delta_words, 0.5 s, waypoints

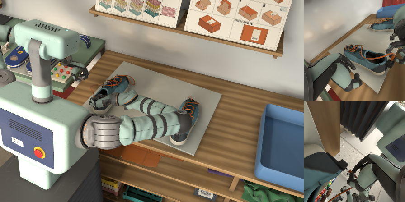R -228 999 1039, -64 20 74, -74 6 -67, 0, tips 16 30 91, 16 44 92, 6 38 52. L -295 985 1136, 17 88 -44, -76 -17 -63, 6, tips 15 -26 91, 15 -53 92, 5 -37 62. Base. Camera 1123, 4 70 72, 100 -5 0

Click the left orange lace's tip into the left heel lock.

R right 1 down 7 tipaway 0t500511494i502490493m500500500 L right 0 open 1t500500500i500500500m500500500 B500500500
